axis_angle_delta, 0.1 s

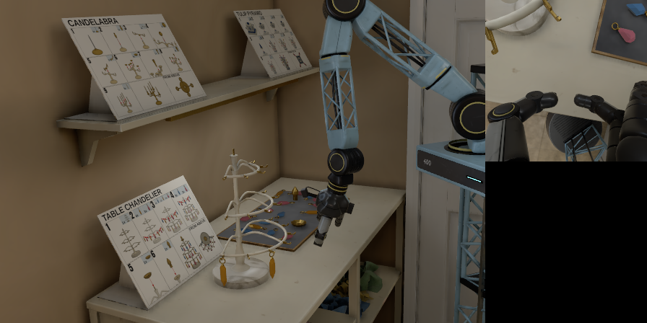R 482 -169 88, 21 -22 -95, -61 -79 5, 26, tips 0 -26 158, 30 122 160, 0 24 160, -30 124 157. Base. Camera 1191 1318 788, -29 -92 -26, -95 31 -5

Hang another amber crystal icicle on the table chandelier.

position: -3.3 -5.6 -0.3; rotation: 0.48 0.74 0.47 5.8; gripper: 2.7; thumb: 0.0 0.0 0.0; index: 0.0 0.4 -0.4; middle: 0.0 0.0 0.0; ring: 0.0 0.0 0.0
base: 0.0 0.0 0.0
